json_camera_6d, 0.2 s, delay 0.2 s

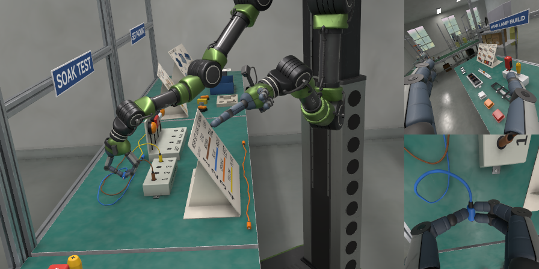R -273 149 1615, 18 93 31, 98 -14 -12, 7, tips 0 -13 129, 12 12 129, -12 11 130. L 89 -53 1074, -46 39 -80, -74 32 59, 126, tips 0 75 145, 12 -74 147, -12 -74 147. Base. Camera 1556, -9 -94 -32
{"right": {"position": [-0.273, 0.149, 1.615], "rotation": [0.070, -0.329, 0.942, 0.982, -0.144, -0.123], "gripper": 0.007, "thumb": [0.000, -0.013, 0.129], "index": [0.012, 0.012, 0.129], "middle": [-0.012, 0.011, 0.130]}, "left": {"position": [0.089, -0.053, 1.074], "rotation": [-0.489, -0.860, -0.143, -0.742, 0.324, 0.587], "gripper": 0.126, "thumb": [0.000, 0.075, 0.145], "index": [0.012, -0.074, 0.147], "middle": [-0.012, -0.074, 0.147]}, "base": [0.000, 0.000, 0.000]}

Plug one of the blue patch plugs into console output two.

{"right": {"position": [-0.270, 0.146, 1.616], "rotation": [0.070, -0.328, 0.942, 0.982, -0.142, -0.123], "gripper": 0.000, "thumb": [0.000, -0.001, 0.122], "index": [0.012, 0.000, 0.121], "middle": [-0.012, -0.001, 0.123]}, "left": {"position": [0.093, -0.056, 1.076], "rotation": [-0.486, -0.862, -0.142, -0.743, 0.322, 0.586], "gripper": 0.126, "thumb": [0.000, 0.075, 0.145], "index": [0.012, -0.074, 0.147], "middle": [-0.012, -0.074, 0.147]}, "base": [0.000, 0.000, 0.000]}
